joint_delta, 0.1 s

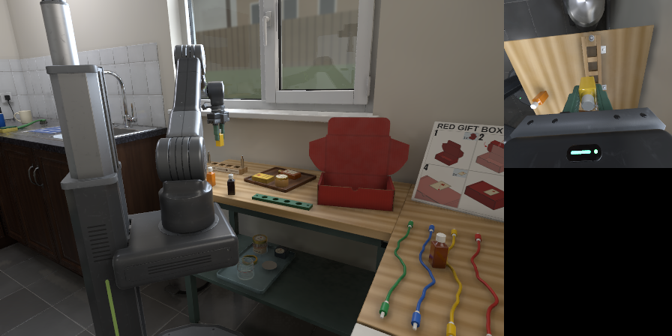R joints -76 59 41 0 80 -54, 293 651 929, 0 -1 -100, 77 64 -1, 28. Torso joints 423. Base. Camera -2 -811 1208, 28 92 -28, 95 -31 -3

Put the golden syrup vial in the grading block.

R480559419501516517472 B500500500
